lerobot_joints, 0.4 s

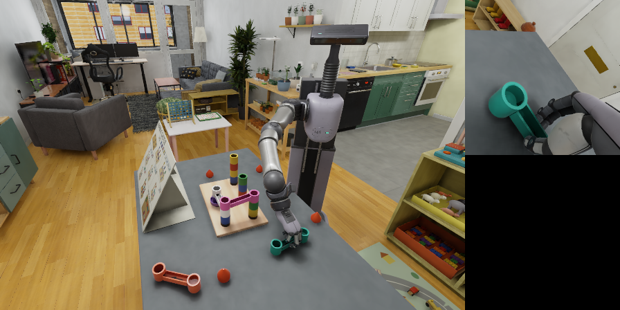R joints 86 22 77 35 -59 -49 -37, 680 -150 33, 0 0 -100, 77 64 0, 17, tips 13 25 104, 20 55 105, 5 55 105, -8 34 49. Torso joints 722. Base. Camera 1207 -221 636, -85 -20 -49, -22 97 0
{"j1.pos": 86.5, "j2.pos": 22.3, "j3.pos": 77.4, "j4.pos": 34.8, "j5.pos": -59.4, "j6.pos": -48.6, "j7.pos": -37.2, "grip.pos": 21, "thumb_x.pos": 12.9, "thumb_y.pos": 24.9, "thumb_z.pos": 104.4, "index_x.pos": 19.5, "index_y.pos": 54.9, "index_z.pos": 105.2, "middle_x.pos": 4.9, "middle_y.pos": 54.6, "middle_z.pos": 105.2, "ring_x.pos": -8.1, "ring_y.pos": 34.2, "ring_z.pos": 48.8, "t1.pos": 722.1, "forward.pos": 0.0, "left.pos": 0.0, "turn_left.pos": 0.0}

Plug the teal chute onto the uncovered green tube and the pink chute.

{"j1.pos": 99.8, "j2.pos": 29.5, "j3.pos": 73.3, "j4.pos": 53.0, "j5.pos": -69.3, "j6.pos": -50.7, "j7.pos": -12.2, "grip.pos": 3, "thumb_x.pos": 13.8, "thumb_y.pos": 38.8, "thumb_z.pos": 100.1, "index_x.pos": 18.8, "index_y.pos": 48.5, "index_z.pos": 103.4, "middle_x.pos": 5.2, "middle_y.pos": 48.3, "middle_z.pos": 102.7, "ring_x.pos": -9.1, "ring_y.pos": 35.9, "ring_z.pos": 46.7, "t1.pos": 721.9, "forward.pos": 0.1, "left.pos": 0.0, "turn_left.pos": 0.0}
